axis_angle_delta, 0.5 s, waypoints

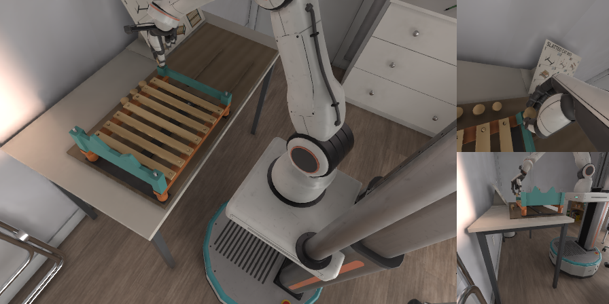R 720 -170 938, 0 0 -100, 81 -59 -1, 26, tips 22 42 177, 34 88 179, 9 90 178, -14 57 94, -30 56 84. Base. Camera 81 421 1617, 24 -48 -84, -83 -55 8

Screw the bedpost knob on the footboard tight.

position: 0.1 -0.1 0.0; rotation: 0.01 0.00 -1.00 37.0; gripper: 0.9; thumb: 0.1 1.6 -0.3; index: -0.1 -0.5 -0.2; middle: 0.0 -0.6 -0.3; ring: 0.0 0.0 -0.7; little: 0.1 0.1 -0.6
base: 0.0 0.0 0.0
